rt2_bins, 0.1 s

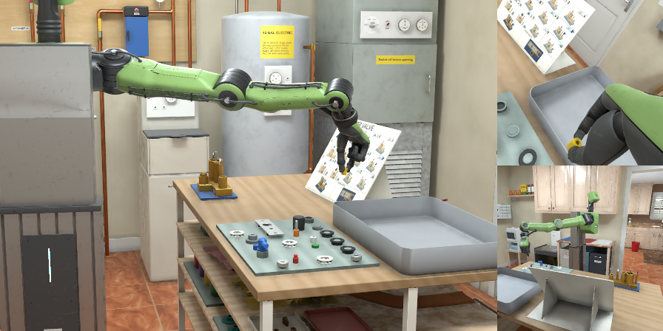R -110 -784 1032, 2 17 -98, 54 -83 -13, 3, tips 15 33 124, 16 57 125, 6 44 67, -10 41 60. Base. Camera -2006 -235 1401, 97 -14 -18, -15 -99 0

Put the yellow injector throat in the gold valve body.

0 141 124 141 130 130 127 255 128 128 128 128 128 128 128 128 128 128 128 128 128 128 128
